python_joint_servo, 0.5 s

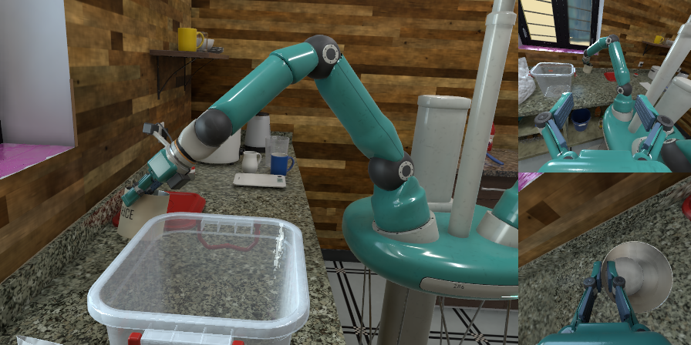R joints 61 15 95 -78 29 -68, 245 -785 1035, -3 -73 -68, -91 30 -27, 8. L joints 7 8 98 58 107 77, 346 116 1313, -33 -94 -9, -94 31 12, 96. Torso joints 563. Camera 1020 -512 1324, -96 -1 -27, -3 100 5
right.servo_j([1.072, 0.268, 1.650, -1.358, 0.500, -1.180])
right.gripper.move(0.008)
left.servo_j([0.116, 0.134, 1.706, 1.008, 1.872, 1.349])
left.gripper.move(0.096)
torso.move(0.563)

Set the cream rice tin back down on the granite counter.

right.servo_j([1.144, 0.414, 1.662, -1.426, 0.518, -1.309])
right.gripper.move(0.000)
left.servo_j([0.116, 0.135, 1.706, 1.008, 1.873, 1.348])
